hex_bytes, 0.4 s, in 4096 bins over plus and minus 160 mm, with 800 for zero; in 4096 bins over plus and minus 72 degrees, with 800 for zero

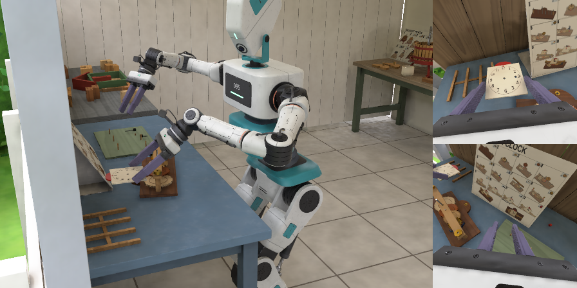R -373 600 1941, -43 75 -50, -76 0 65, 40. L -272 668 1489, -76 62 -19, -25 0 97, 109. Base. Camera 784, 0 36 93, 100 1 0

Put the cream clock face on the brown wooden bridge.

800800800800800800B0E75BB9C5327B17FF83F39B800800800
